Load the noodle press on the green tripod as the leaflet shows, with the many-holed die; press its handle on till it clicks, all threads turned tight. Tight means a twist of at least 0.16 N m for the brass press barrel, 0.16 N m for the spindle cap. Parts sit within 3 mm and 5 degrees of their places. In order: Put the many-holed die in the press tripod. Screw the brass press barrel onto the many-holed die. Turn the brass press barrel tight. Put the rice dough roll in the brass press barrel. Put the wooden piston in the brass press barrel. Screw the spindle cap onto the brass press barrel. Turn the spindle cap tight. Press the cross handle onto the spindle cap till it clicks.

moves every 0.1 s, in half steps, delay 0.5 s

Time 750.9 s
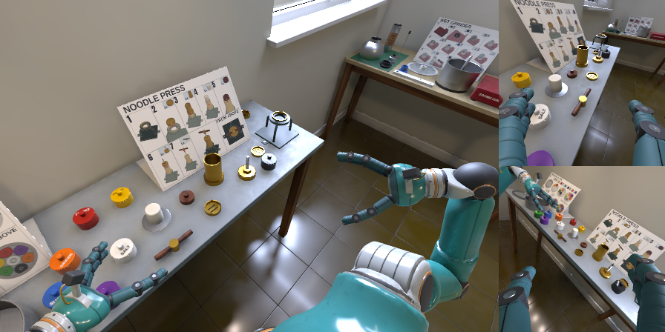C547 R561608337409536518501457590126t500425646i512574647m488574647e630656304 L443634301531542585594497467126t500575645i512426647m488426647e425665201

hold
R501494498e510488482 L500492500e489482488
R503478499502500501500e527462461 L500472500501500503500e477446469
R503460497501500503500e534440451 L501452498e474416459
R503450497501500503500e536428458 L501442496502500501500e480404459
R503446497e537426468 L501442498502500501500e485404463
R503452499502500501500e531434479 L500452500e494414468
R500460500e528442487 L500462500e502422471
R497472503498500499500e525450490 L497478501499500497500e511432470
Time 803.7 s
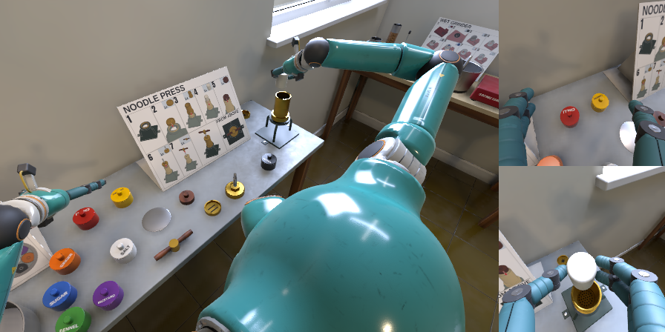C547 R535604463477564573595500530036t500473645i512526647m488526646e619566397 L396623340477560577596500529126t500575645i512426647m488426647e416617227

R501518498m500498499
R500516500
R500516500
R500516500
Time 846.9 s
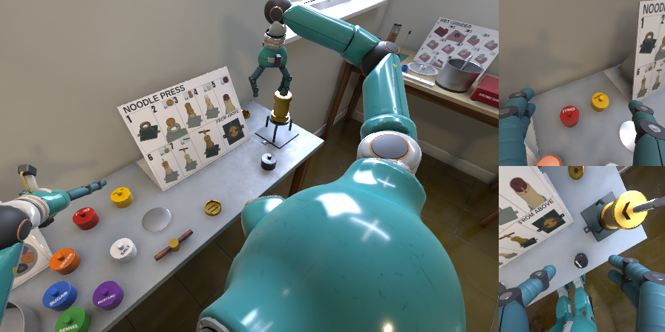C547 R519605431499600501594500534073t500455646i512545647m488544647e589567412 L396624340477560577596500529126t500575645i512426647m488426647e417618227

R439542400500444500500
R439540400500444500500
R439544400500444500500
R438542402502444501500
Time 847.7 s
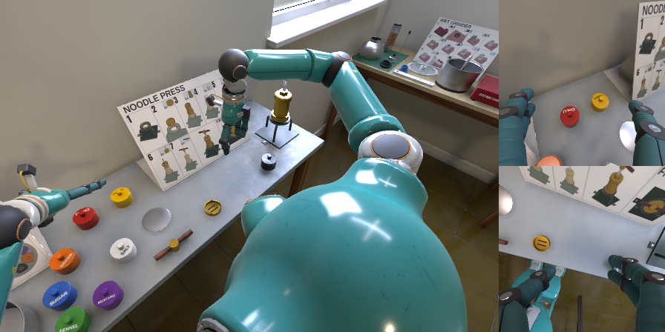C547 R491623387499600502537499593073t500455646i512545647m488544647e563576414 L396623340477560577596500529126t500575645i512426647m488426647e417617227

R440540402502444501500e409516445
R440540402502444501500e413520438
R440544402502448501500e418522431
R443548407502450501500e426522429
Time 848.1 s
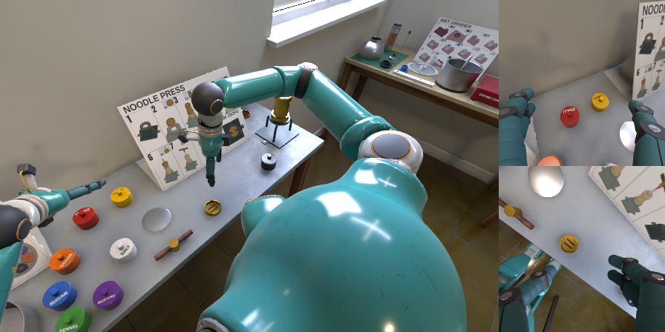C547 R478633366498600502495497600073t500455646i512545647m488544647e542583409 L396623340476560577596500529126t500575645i512426647m488426647e417617227

R453550424500456500500
R465554440500462500500
R477550462500476500500
R488542482
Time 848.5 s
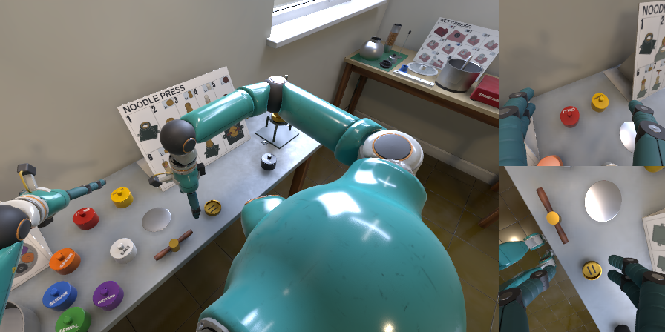C547 R465642345498600503454496589073t500455646i512545647m488544647e521587397 L396623340476560577596500529126t500575645i512426647m488426647e417617227

R497526497499498502500
R500510500
hold
hold
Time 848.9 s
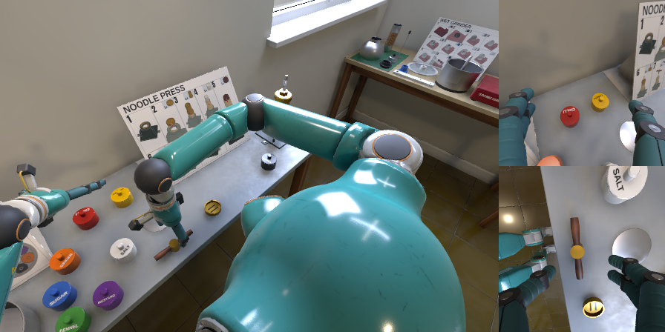C547 R455653329498600503429496570073t500455646i512545647m488544647e508593383 L396623340476560577596500529126t500575645i512426647m488426647e417617227

R501500498500502500500t500507500i500494500m500493500
R503504497t500512500i500488500m500488500
R504506495500502500500t500512500m500488500
R504508493500504500500t500512500i500488500m500488500
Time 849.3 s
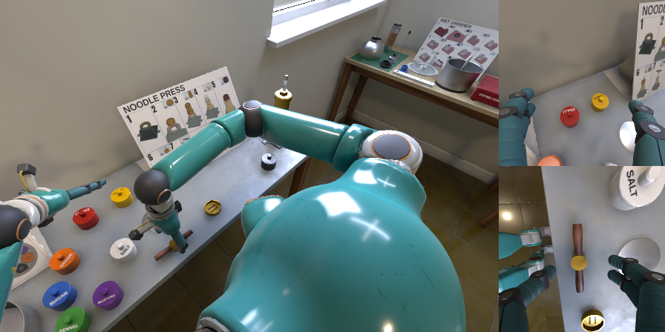C547 R454658328497600503428496569073t500455646i512545647m488544647e506596381 L396623340477560577596500529126t500575645i512426647m488426647e417617227

R504510495t500511500i500488500m500488500
R501510498t500504499i500496499m500496499
R500510500t500502500i500498500m500498500
R500510500t500503499i500498499m500498499
R500510500t500511497i500491498m500491498
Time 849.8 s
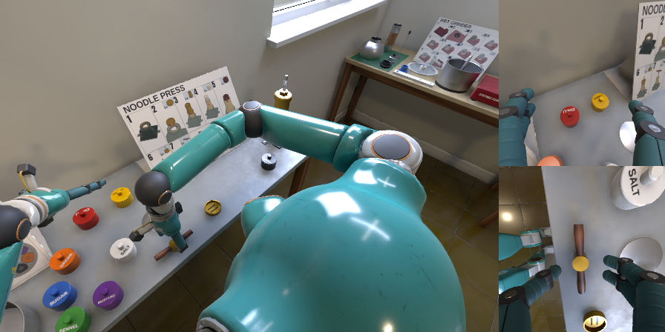C547 R454658328497600503429496570054t500464646i512536647m488535647e506597381 L396623340477560577596500529126t500575645i512426647m488426647e417617227

R500510500t500503500i500496500m500497500
R500512500t500506499i500495499m500495499
R500512500t500497502i500501501m500502501
R500510500
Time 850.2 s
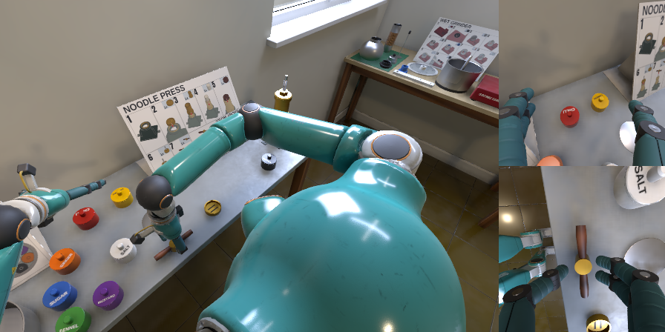C547 R455661327497600503430496571038t500472645i512528646m488527646e506598380 L396623340477560577596500529126t500575645i512426647m488426647e417617227

Rm500502501
hold
Rt500499500
hold
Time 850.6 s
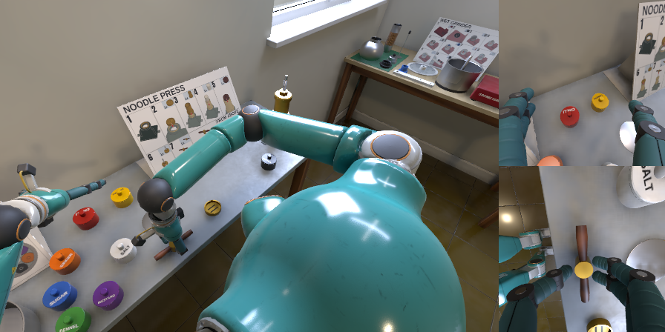C547 R455663327497600503430495571027t500478644i512523646m488522646e506599380 L396623340477560577596500529126t500575645i512426647m488426647e417617227

Rt500507500i500494500m500494500
R500500500500504500500t500505500i500497500m500497500
Rt500512496i500492498m500491498
R500500500500500500500t500504500i500496500m500496500
R500500500500496500500t500499500i500496500m500499500
Rt500510497i500493498m500492498
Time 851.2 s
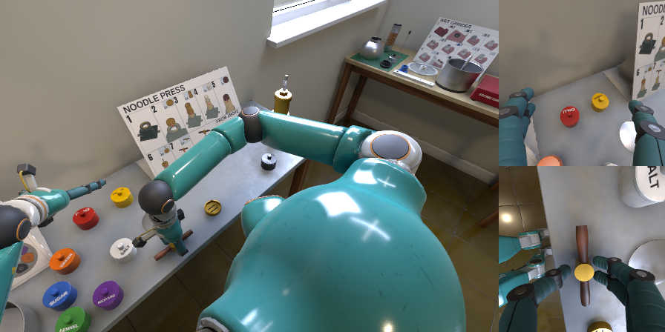C547 R455664327497600503430496571030t500476646i512523646m488523646e506600380 L396623340477560577596500529126t500575645i512426647m488426647e417617227

Rt500523488i500484493m500483493
Rt500533481i500477489m500475489
hold
R501490502t500530483i500476489m500474488
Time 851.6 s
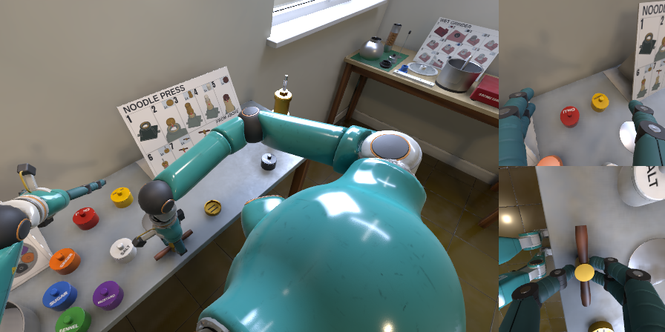C547 R455664327497600503430496572019t500482645i512518646m488519646e506600380 L396623340477560577596500529126t500575645i512426647m488426647e417617227

R504470507
R511452520
R527438545e527460545
R539434569e547456563
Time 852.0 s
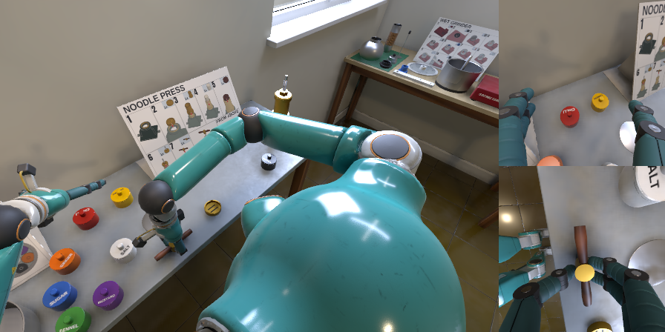C547 R455664327497600503430496571015t500485644i512517646m488518646e506600380 L396623340477560577596500529126t500575645i512426647m488426647e417617227

R548440586
R555446594
R557448599
R557448599
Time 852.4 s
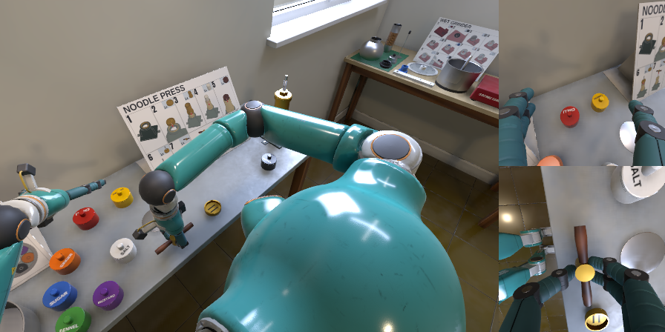C547 R457657330497600503429495571015t500485644i512516646m488518646e507597382 L396623340477560577596500529126t500575645i512426647m488426647e417617227

R557450599
R557450599
R557450599
R557450599
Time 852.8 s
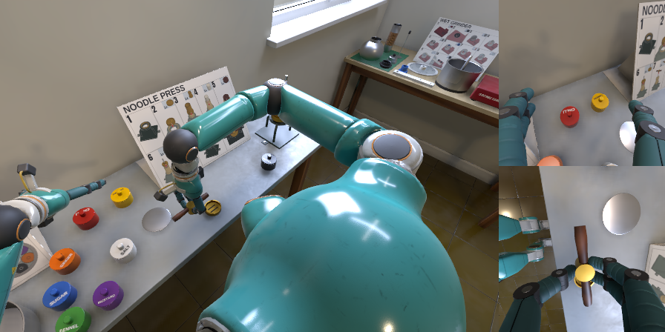C547 R468644349496600503429495571015t500485644i512516646m488518646e521589397 L396623340477560577596500529126t500575645i512426647m488426647e417617227

R557450599
R555448599501500498500e590464513
R555448599
R555448599
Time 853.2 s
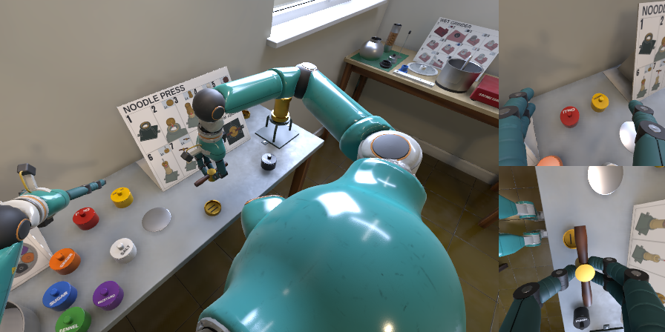C547 R480633370496600503429495571015t500485644i512516646m488518646e541583409 L396623340477560577596500529126t500575645i512426647m488426647e417617227

R557450599
R557450599
R557450599501500498500
R557448599
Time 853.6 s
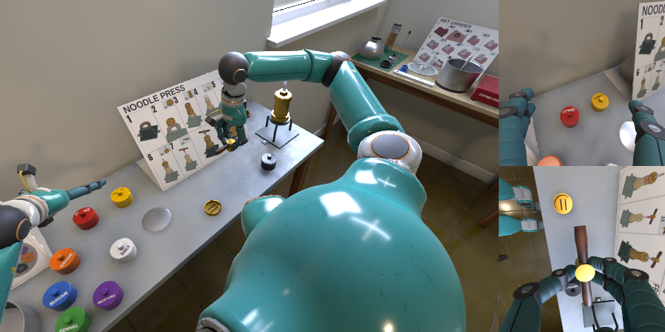C547 R493622392496600503429495570015t500485644i512516646m488518646e562576414 L396623340477560577596500529126t500575645i512426647m488426647e417617227

R557448599
R555448599
R555450599
R555450599e504478495
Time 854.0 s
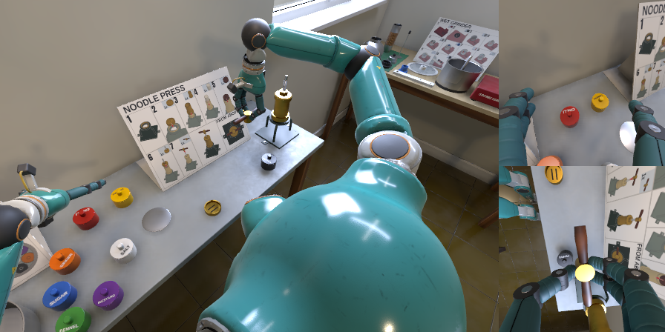C547 R506611413496600503429495570015t500485644i512516646m488518646e579571414 L396623340477560577596500529126t500575645i512426647m488426647e417617227

R555450599e498470493
R555452592e487472496
R548462582e478478498
R536478564
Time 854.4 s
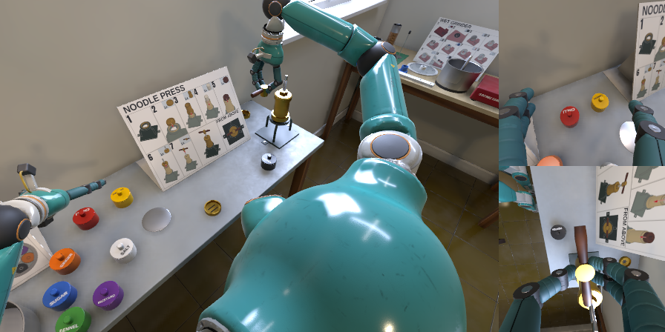C547 R518599435496600503429496570015t500485644i512516646m488518646e587568412 L396623340477560577596500529126t500575645i512426647m488426647e417617227

R523502544
R512516524
R505510512t500529484
R501502502
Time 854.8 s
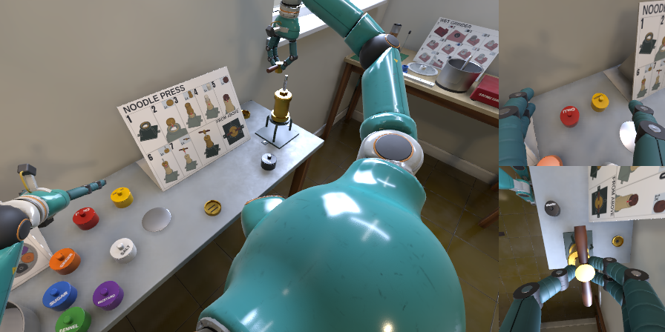C547 R531589455496600502429495570015t500485644i512516646m488518646e586563411 L396623340477560577596500529126t500575645i512426647m488426647e417618227

R498500499501500498500
hold
hold
R501500498
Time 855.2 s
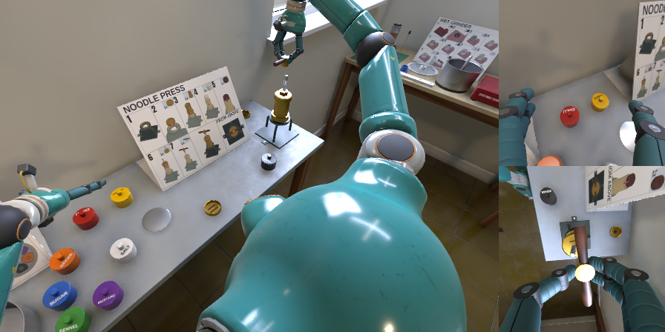C547 R535589463496600503429495570015t500485644i512516646m488518646e583562411 L396623340477560577596500529126t500575645i512426647m488426647e417617227

R504502495
R505506491501502498500
R505508491
R503506490
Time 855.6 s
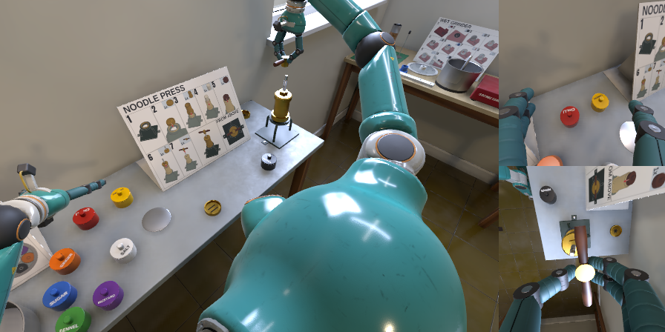C547 R535590463497600503429496570015t500485644i512516646m488518646e583562411 L396623340477560577596500529126t500575645i512426647m488426647e417617227

R503504490498502499500
R505506491
R505506491499502498500
R504506493501502498500
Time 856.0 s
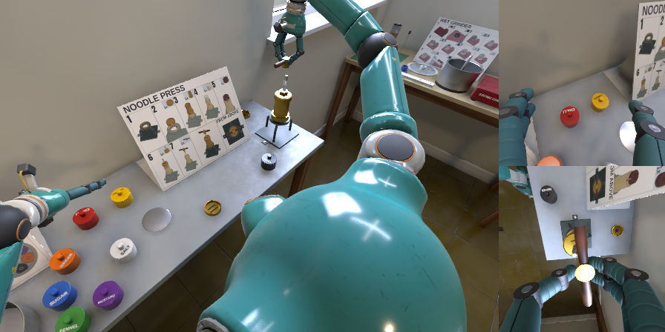C547 R536590462498600503429496571015t500485644i512516646m488518646e584562411 L396623340477560577596500529126t500575645i512426647m488426647e417617227

R502508492
R502510494
R504510495499502498500
R503510497t500528485m500473487
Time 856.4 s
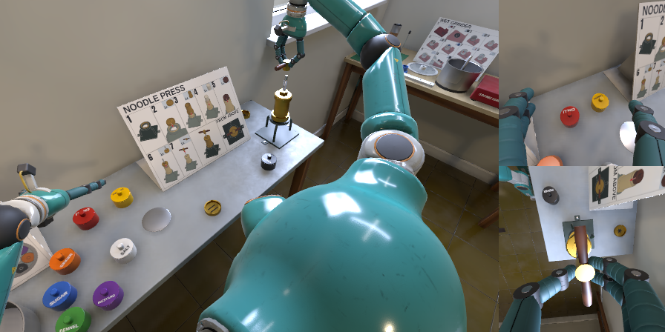C547 R537592460498600503430497571015t500485644i512516646m488518646e587563411 L396623340477560577596500529126t500575645i512426647m488426647e417617227

R501510498500500500500
R500510500
R500510500
R500508500
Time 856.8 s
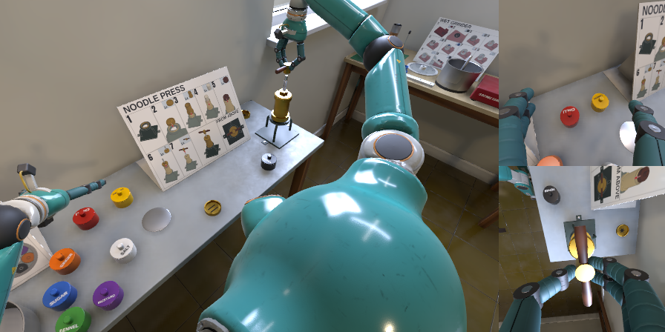C547 R537594459499600503431497572015t500485644i512516646m488518646e589563411 L396623340477560577596500529126t500575645i512426647m488426647e417617227

R500508500
R500508500
hold
R500500500500500500500
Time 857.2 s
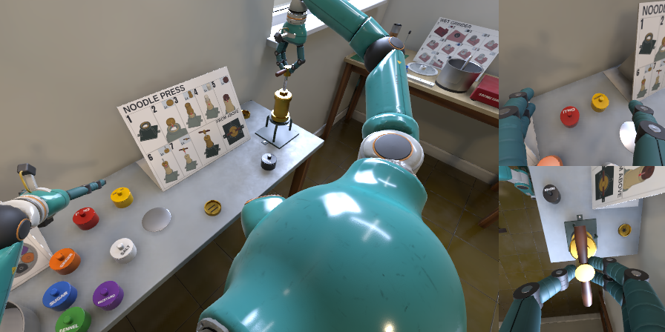C547 R538596458500600503431498572015t500485644i512516646m488518646e590564411 L396623340477560577596500529126t500575645i512426647m488426647e417617227

hold
hold
hold
hold
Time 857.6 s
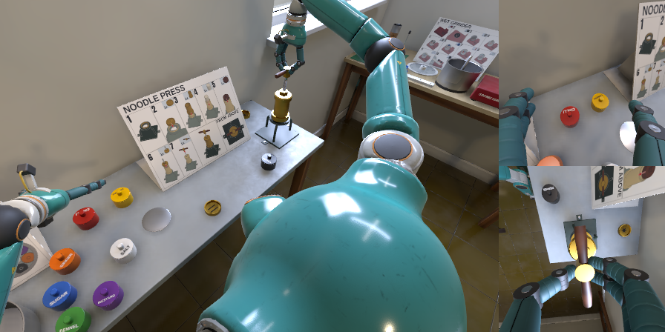C547 R537597459500600503431497572015t500485644i512516646m488517646e590565411 L396623340477560577596500529126t500575645i512426647m488426647e417617227

hold
R498480501
R494462507
R489462518
R487476525
R491488518
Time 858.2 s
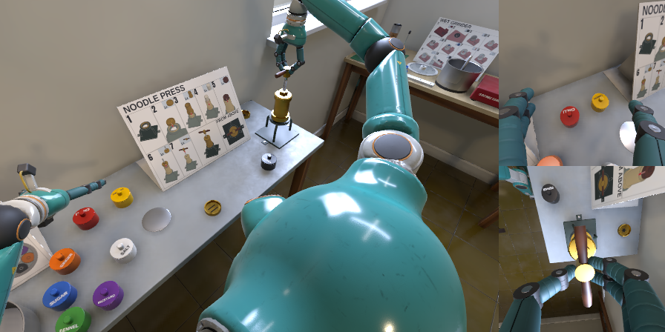C547 R537597459500600503431497572015t500485644i512516646m488517646e590565411 L396623340477560577596500529126t500575645i512426647m488426647e417617227

R496496505501500498500
hold
hold
hold
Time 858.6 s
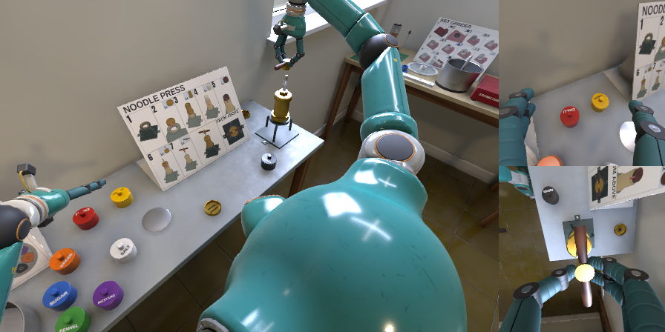C547 R536591461499600503431497572015t500485644i512516646m488517646e585563411 L396623340476560577596500529126t500575645i512426647m488426647e417617227

R502502499e510492494
R504506495501500502500e518496497
R505504491
R505508491499500502500
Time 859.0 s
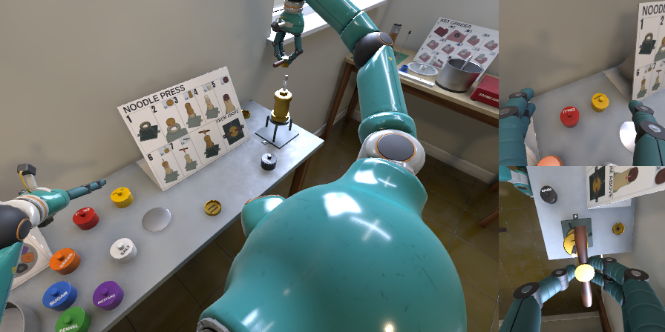C547 R535590463500600503431498572015t500485644i512516646m488517646e582562412 L396623340476560577596500529126t500575645i512426647m488426647e417617227

R505506491499500504500
R505506491
R505506491501500502500
R502508492
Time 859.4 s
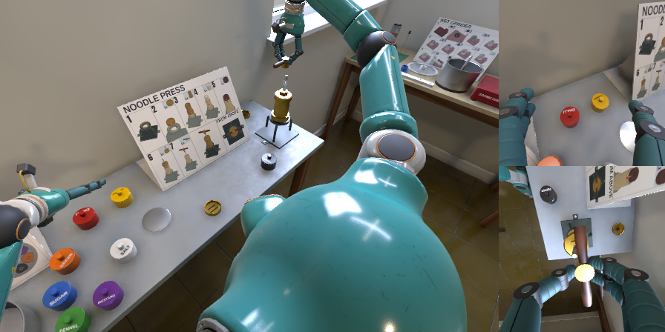C547 R535590462499600504431497572015t500485644i512516646m488517646e583561411 L396623340477560577596500529126t500575645i512426647m488426647e417617227

R504508495499498502500
R504510495
R502510494
R501510498
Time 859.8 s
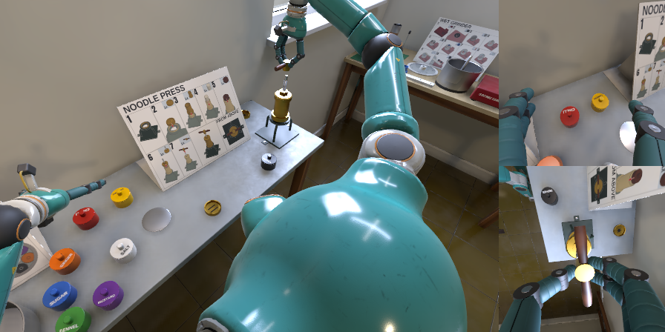C547 R537592460498600504431496572015t500485644i512516646m488517646e587562411 L396623340477560577596500529126t500575645i512426647m488426647e417617227

R500510500
R500510500
R500510500
R502508501
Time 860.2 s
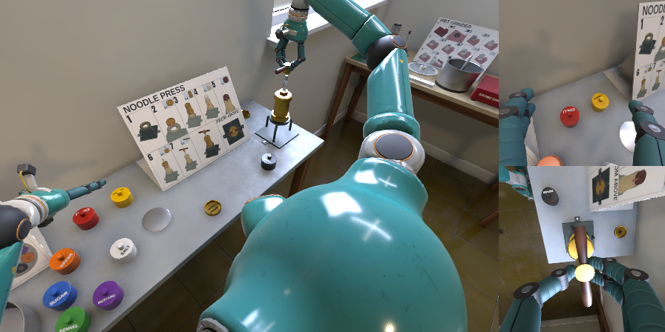C547 R537594458497600504430495572015t500485644i512516646m488517646e590563410 L396623340477560577596500529126t500575645i512426647m488426647e417617227

R502508501
R500508500
R498504499500500500500
R500500500
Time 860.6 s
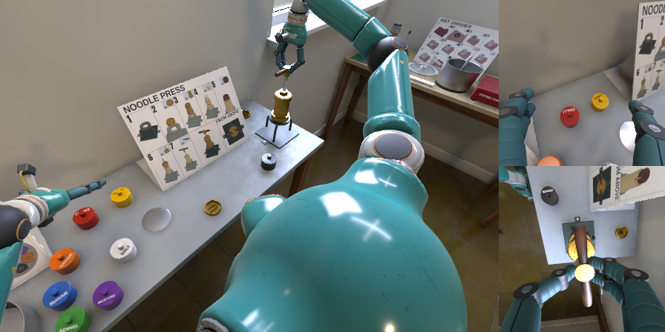C547 R537596458497600504430495572015t500485644i512516646m488517646e591564410 L396623340477560577596500529126t500575645i512426647m488426647e417617227

hold
hold
hold
hold
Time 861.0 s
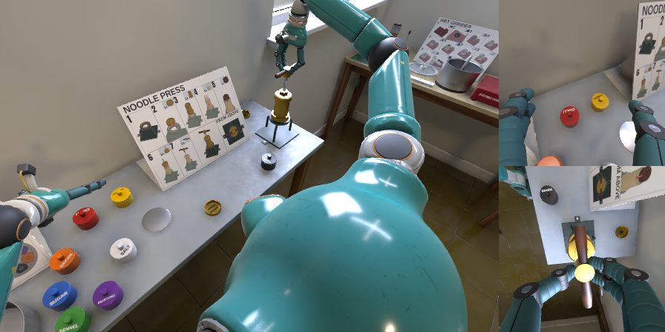C547 R537597458496600504431495572015t500485644i512516646m488517646e592564410 L396623340477560577596500529126t500575645i512426647m488426647e417617227

hold
R495480503
R492462508
R487460517
R483474522
R489488516
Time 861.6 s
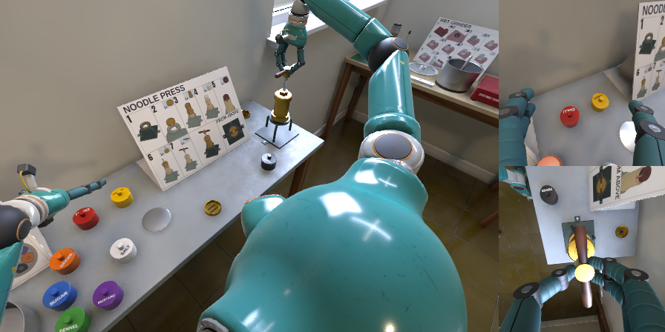C547 R537597459496600504431495572015t500485644i512516646m488517646e592564410 L396623340477560577596500529126t500575645i512426647m488426647e417617227

hold
hold
hold
hold
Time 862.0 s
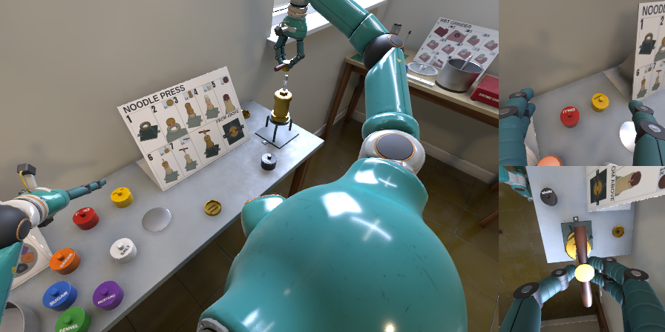C547 R536591460496600504430495572015t500485644i512516646m488517646e587563411 L396623340476560577596500529126t500575645i512426647m488426647e417617227

R501504498
R505506495502500501500
R508506494
R506506493499500502500
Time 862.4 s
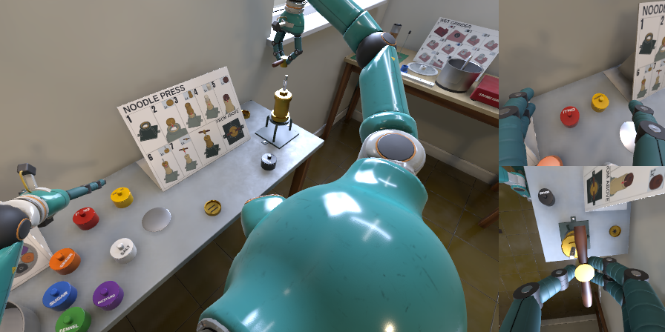C547 R534589462496600504430495572015t500485644i512516646m488517646e584562411 L396623340476560577596500529126t500575645i512426647m488426647e417617227

R506506493499500502500
R506506493
R506506493
R506508493499500502500
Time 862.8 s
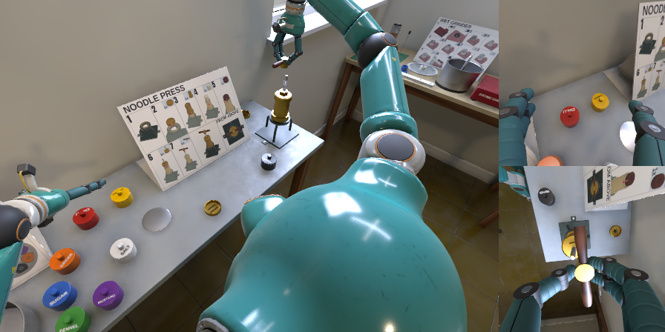C547 R535590462496600504430494572015t500485644i512516646m488517646e585562411 L396623340477560577596500529126t500575645i512426647m488426647e417617227

R505508495
R503510497
R503510497
R503510497
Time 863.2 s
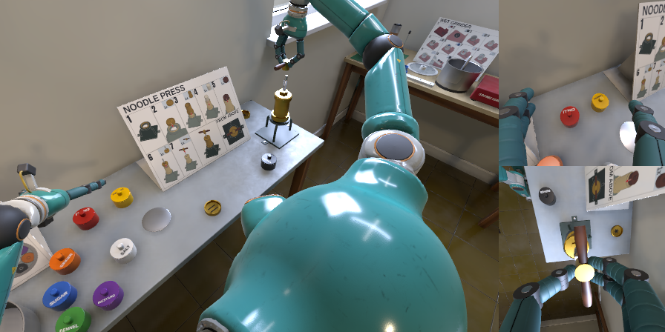C547 R536592461495600505430493572015t500485644i512516646m488517646e588563410 L396623340477560577596500529126t500575645i512426647m488426647e417617227

R502510499
R500510500t500528485i500476488
R498510499
R498508499
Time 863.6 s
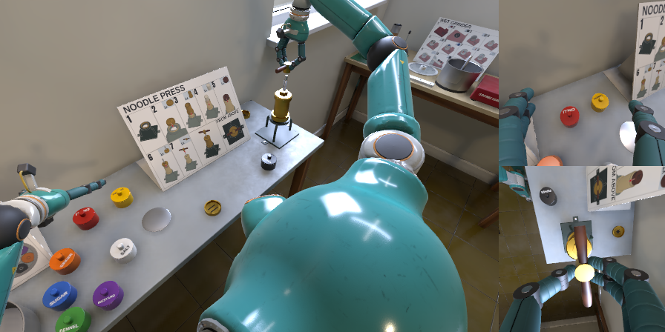C547 R537594459495600505431493572015t500485644i512516646m488517646e591564410 L396623340477560577596500529126t500575645i512426647m488426647e417617227

R500508500
hold
hold
hold
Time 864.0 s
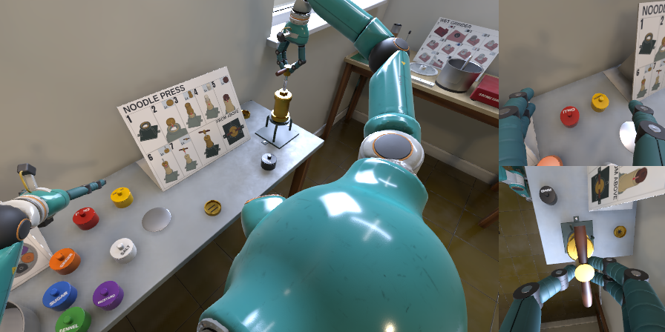C547 R538596459495600505431493572015t500485644i512516646m488517646e593564410 L396623340477560577596500529126t500575645i512426647m488426647e417617227

hold
R500504500
R499506502502502501500
R499508502
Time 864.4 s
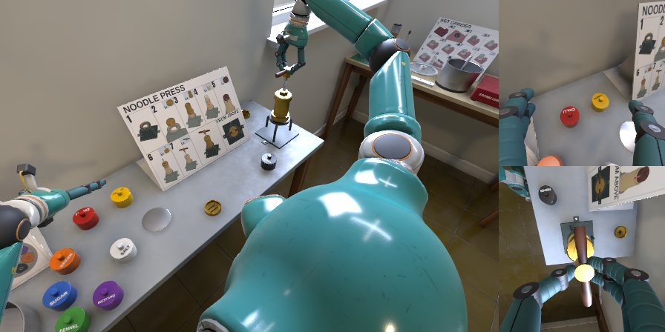C547 R538597459495600505431493572015t500485644i512516645m488517646e593565410 L396623340477560577596500529126t500575645i512426647m488426647e417617227

R500510500500502500500
R499512502
R499510502
R499512502
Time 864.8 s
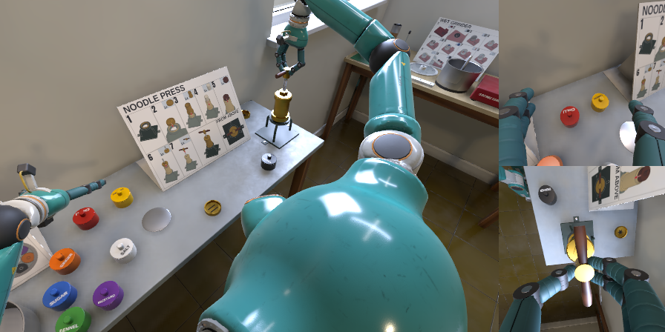C547 R538598459495600505431493572015t500485644i512516645m488517646e593565410 L396623340477560577596500529126t500575645i512426647m488426647e417617227

R499516502
R499520502
R499524502
R499526502t500530483i500477490m500476490
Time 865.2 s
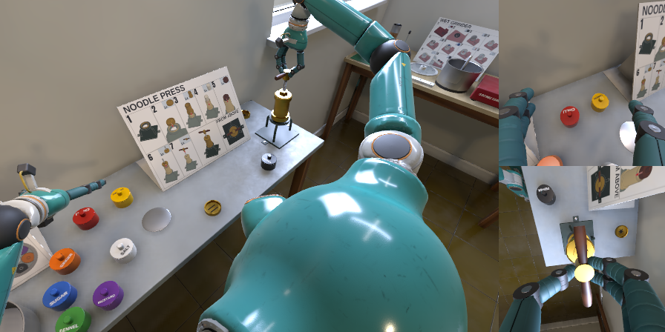C547 R538599459495600505432493573015t500485644i512516645m488517646e594566410 L396623340477560577596500529126t500575645i512426647m488426647e417617227

R499530502
R499502504500500500500 L499500504
hold
hold
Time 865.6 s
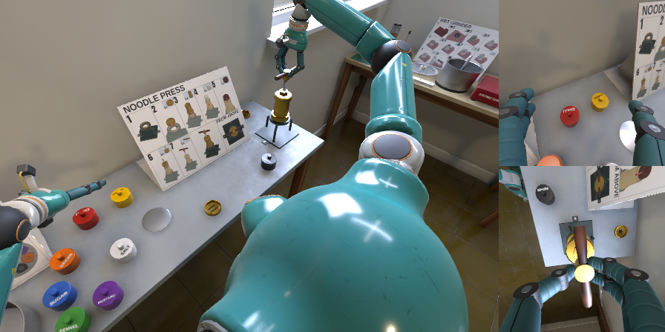C547 R538600459494600506432492573015t500485644i512516645m488517645e594566410 L396623339477560577596500529126t500575645i512426647m488426647e417617227

R499504502500500500500
hold
hold
R497500503498500499500
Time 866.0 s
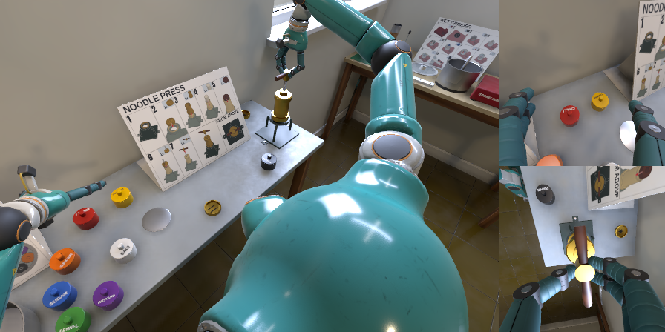C547 R538600459494600506432492573015t500485644i512516645m488517646e594566410 L396624340477560576596500529126t500575645i512426647m488426647e417617227

R497496503
hold
R498496501
L500502500
hold
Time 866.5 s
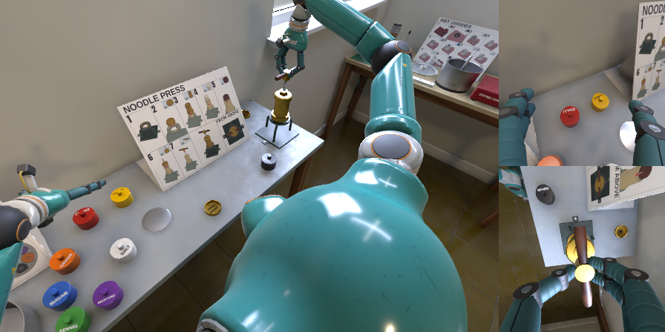C547 R538600459494600506432492573015t500485644i512516645m488517646e595566410 L396623340476560577596500529126t500575645i512426647m488426647e417617227

R500500500
hold
hold
hold
R498498501500502500500t500526486i500480491m500479491
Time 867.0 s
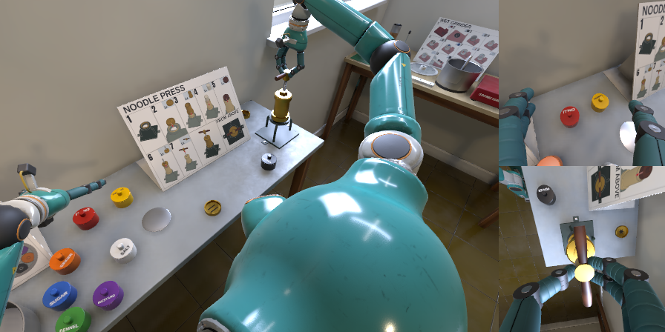C547 R538600459495600505432493573015t500485644i512516645m488517646e594566410 L396623340476560577596500529126t500575645i512426647m488426647e417617227

R498496501500504500500t500512495i500491497m500491497
Rt500499500i500501500m500501500
Rt500498500i500502500m500502500
R499498502t500498500i500503500m500503500
Rt500498500i500504500m500504500
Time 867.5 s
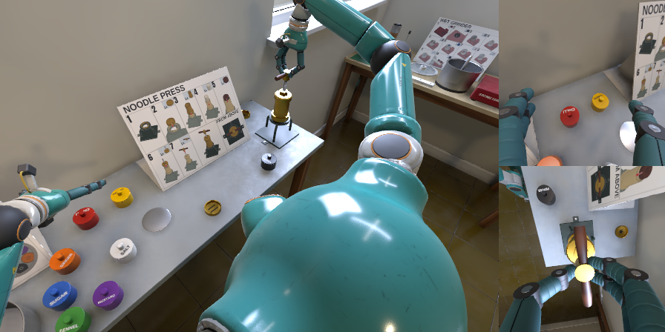C547 R538600459494600505432493573015t500485644i512516646m488517646e594566410 L396623340476560577596500529126t500575645i512426647m488426647e417617226

Rt500494500i500506500m500506500
Rt500492500i500506500
hold
R500496500t500495501i500505501m500503501
